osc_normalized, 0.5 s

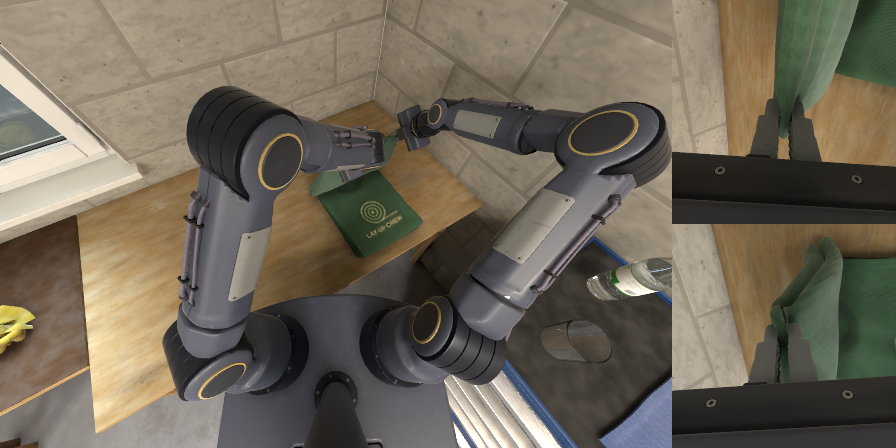R 654 -219 1034, 57 30 -77, -68 -35 -64, 7. L 549 -19 1036, 57 30 -77, -68 -36 -64, 8. Base. Head -2 61. Camera 39 -5 1583, 48 -2 -88, -4 -100 0

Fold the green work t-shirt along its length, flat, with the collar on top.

[0.062, 0.043, 0.069, 0.040, 0.056, 0.003, 0.90, 0.075, 0.029, 0.070, -0.076, 0.000, 0.001, 0.89, 0.000, 0.000, 0.000, 0.000, 0.000]
